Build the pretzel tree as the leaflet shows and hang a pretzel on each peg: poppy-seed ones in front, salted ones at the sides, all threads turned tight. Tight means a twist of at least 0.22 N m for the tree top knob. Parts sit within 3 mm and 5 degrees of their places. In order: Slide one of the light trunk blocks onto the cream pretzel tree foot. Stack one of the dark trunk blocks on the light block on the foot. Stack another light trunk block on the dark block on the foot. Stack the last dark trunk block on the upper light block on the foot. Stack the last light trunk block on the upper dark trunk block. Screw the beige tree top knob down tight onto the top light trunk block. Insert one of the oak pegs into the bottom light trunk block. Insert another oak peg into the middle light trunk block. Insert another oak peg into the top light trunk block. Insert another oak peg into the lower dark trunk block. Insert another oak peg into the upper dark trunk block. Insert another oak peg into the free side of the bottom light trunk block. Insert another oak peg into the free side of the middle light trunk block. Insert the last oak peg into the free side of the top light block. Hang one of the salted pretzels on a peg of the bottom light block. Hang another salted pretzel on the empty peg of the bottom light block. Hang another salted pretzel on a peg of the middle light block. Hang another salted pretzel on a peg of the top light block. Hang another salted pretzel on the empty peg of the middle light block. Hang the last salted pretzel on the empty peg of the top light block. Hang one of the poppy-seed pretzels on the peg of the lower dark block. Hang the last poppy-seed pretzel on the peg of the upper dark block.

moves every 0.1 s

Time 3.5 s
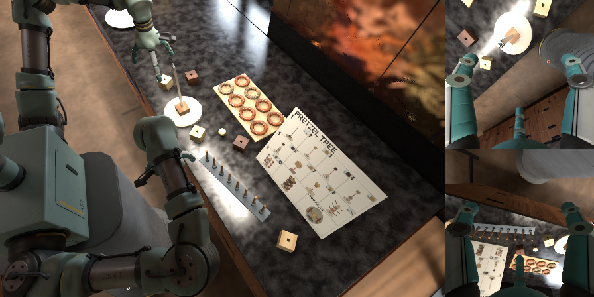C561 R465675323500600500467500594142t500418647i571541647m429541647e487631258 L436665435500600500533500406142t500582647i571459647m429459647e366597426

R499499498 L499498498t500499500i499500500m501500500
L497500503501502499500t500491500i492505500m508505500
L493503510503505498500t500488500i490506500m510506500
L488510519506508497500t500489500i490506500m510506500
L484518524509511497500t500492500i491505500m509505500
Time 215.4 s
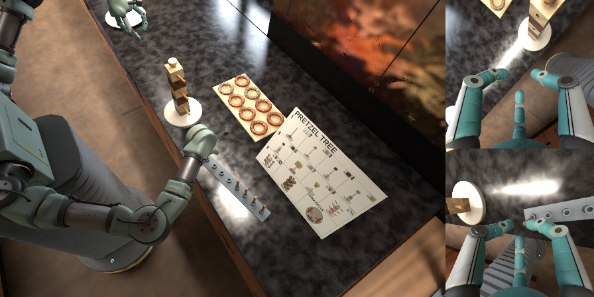C561 R486714372500591542499542409026t500479647i519511646m482511646e455663283 L417654466527596500521494402045t500531647i526485646m474485647e332615465

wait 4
R498498501
hold
hold
R499499500
hold
hold
R498505499
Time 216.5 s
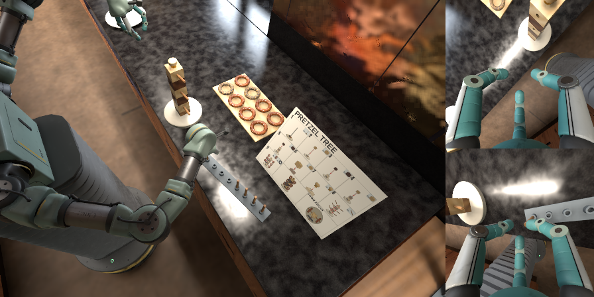C561 R486714373500591542499542409026t500479647i519511646m482511646e455663284 L417654466527596500521494402045t500531647i526485646m474485647e332615465

R498511499
R498517499
R498519499
R498519499
R499517499
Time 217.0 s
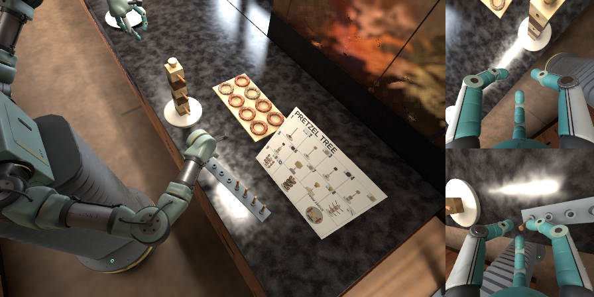C561 R485722373500591542499542409026t500479647i519511646m482511646e455667283 L417654466527596500521494402045t500531647i526485646m474485647e332615465

R499513500
R499509500500500499500
hold
R498501499
hold
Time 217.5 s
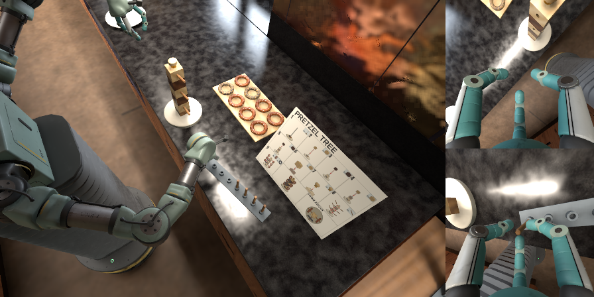C561 R485726373501591542500542409026t500479647i519511646m482511646e455670284 L417654466527596500521494402045t500531647i526485646m474485647e332615465

hold
hold
Rt500504500i497498501m502498501
Rt500505500i491495501m509495501
Rt500505500i496498500
Rt500505500i494497499m506497499
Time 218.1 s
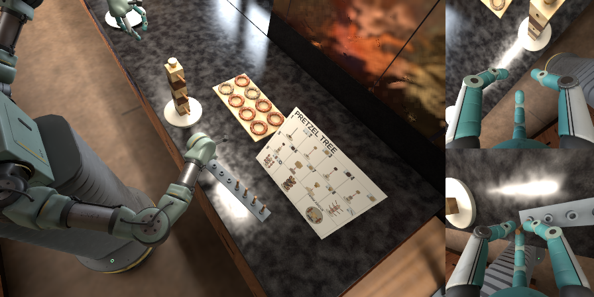C561 R485726373501591542500542409013t500484647i513507647m489507647e455670283 L417654466527596500521494402045t500531647i526485646m474485647e332615465

Rt500501500i497499499
Rt500506498i491495496m508495496
Rt500503500i498499500m501499500
Rt500505498i494497497m506497497
Rt500510495i488493493m512493493
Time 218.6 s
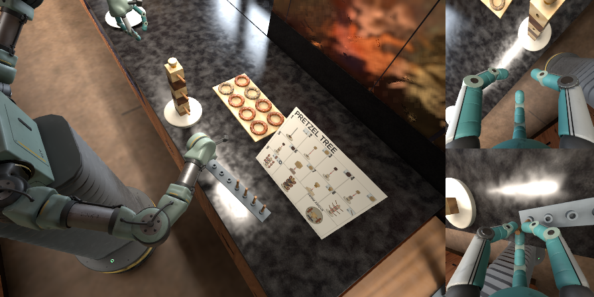C561 R485726373501591542500542409007t500488647i510506646m491506646e455670283 L417654466527596500521494402045t500531647i526485646m474485647e332615465

Rt500511494i486492491m513492491
Rt500508495i489493493m511494493
Rt500507496i490494494m509495494
hold
Rt500509495i488494493m512494493
Rt500511495i486493492m513493492
Rt500511494i486492491m514492491
hold
R499498500m514492492
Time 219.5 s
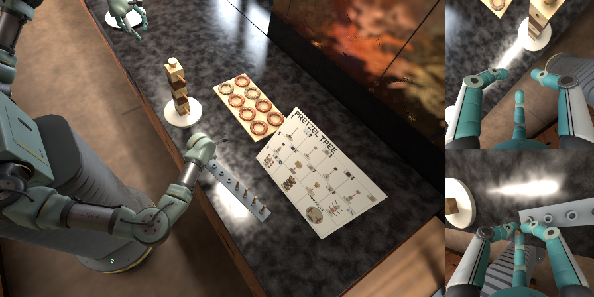C561 R485726373501591542500542409005t500488646i509505645m492505645e455670283 L417654466527596500521494402045t500531647i526485646m474485647e332615465

R499496500t500510495
R499493500
R499489500
R499486499
R499483499i487493492m513494492
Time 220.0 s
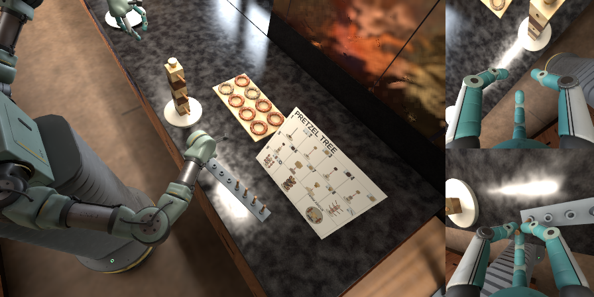C561 R485722373501591542500542409005t500488646i509505646m492505645e455668283 L417654466527596500521494402045t500531647i526485646m474485647e332615465

R498480500t500510495i488494493m512494493
R498479500t500509495
R496479501500499499500
R491480504498497497500
R485481508497494495500
